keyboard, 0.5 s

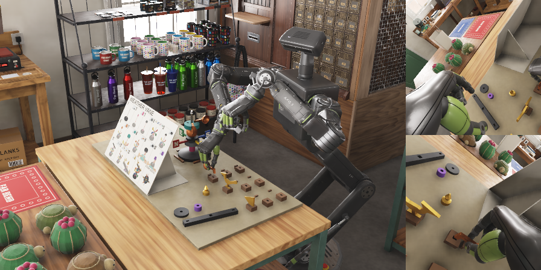R 30 940 1695, 3 100 -4, -83 0 -56, 0, tips 15 36 124, 16 55 126, 6 44 67, -10 41 59, -21 40 53. L 110 694 1519, 0 100 1, 99 0 14, 39, tips 15 -9 124, 15 -84 126, 6 -44 74, -10 -40 66, -21 -39 60. Base. Camera 1008, 0 42 91, 100 0 0

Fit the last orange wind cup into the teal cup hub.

R> a8 r14 w3 q1 ring -1 1 0 L> x1
